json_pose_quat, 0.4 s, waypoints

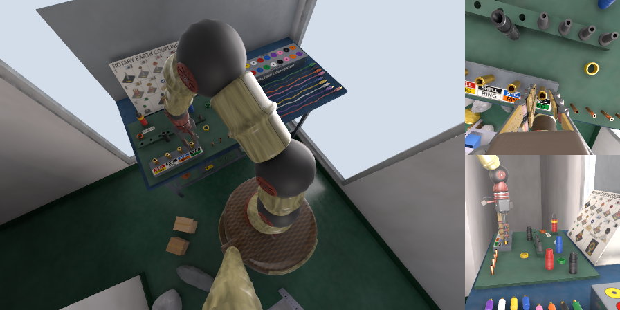R 511 140 935, 2 0 -100, 28 -96 1, 28. Camera 30 164 1737, 36 -20 -91, -48 -88 0
{"arm": {"position": [0.511, 0.140, 0.935], "rotation": [0.003, 0.990, 0.142, 0.008], "gripper": 0.028}}

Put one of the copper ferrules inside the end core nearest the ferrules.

{"arm": {"position": [0.509, 0.137, 0.958], "rotation": [0.003, 0.990, 0.142, 0.007], "gripper": 0.023}}
